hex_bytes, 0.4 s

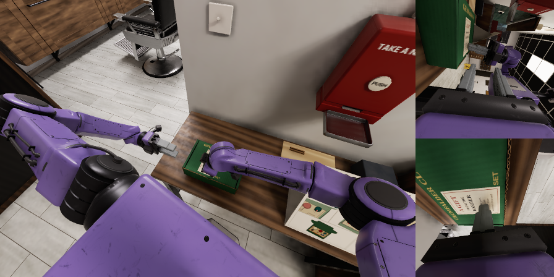R -4 619 280, -25 93 28, -39 17 -91, 0. L -140 565 319, 92 0 -39, 0 -100 0, 40. Base. Head 35 56. Camera 714, 0 83 56, 100 0 0

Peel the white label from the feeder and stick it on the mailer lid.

7AF8584FE800800800FEB80080080080080080092E800800800800800
